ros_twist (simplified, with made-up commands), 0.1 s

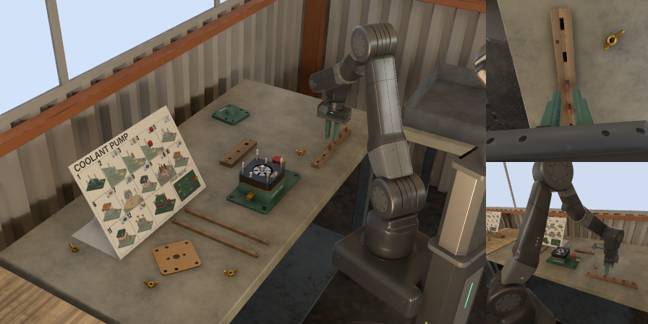R 501 -217 70, 0 0 -100, 95 32 0, 18. Base. Camera -678 1226 1169, 63 -55 -55, -65 -76 1

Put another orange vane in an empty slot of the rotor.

twist: {linear: {x: -0.002, y: -0.003, z: -0.044}, angular: {x: 0.00, y: 0.00, z: 0.00}}
gripper: {position: 0.018}
cmd_vel: {linear: {x: 0.000, y: 0.000}, angular: {z: 0.00}}
